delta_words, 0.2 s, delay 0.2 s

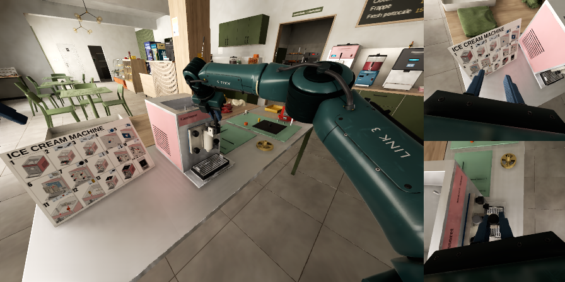R 18 206 554, 31 82 48, 84 0 -54, 20. L -471 119 303, -13 77 63, 98 0 20, 43. Base. Camera 531, 0 50 86, 100 0 0

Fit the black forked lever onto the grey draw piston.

R left 8 down 1 away 8 tipaway 0 close 20 L right 0 B500500500
